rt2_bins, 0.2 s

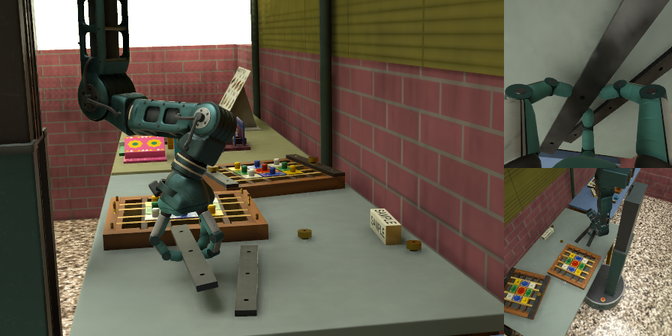R 210 -164 42, 14 3 -99, 99 5 15, 42, tips 0 -33 137, 23 13 136, -24 14 136. Base. Camera 104 -1409 438, 16 97 -19, 98 -17 -3

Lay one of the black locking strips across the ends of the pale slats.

0 149 155 137 136 110 126 209 128 128 128 128 128 129 128 128 129 128 128 128
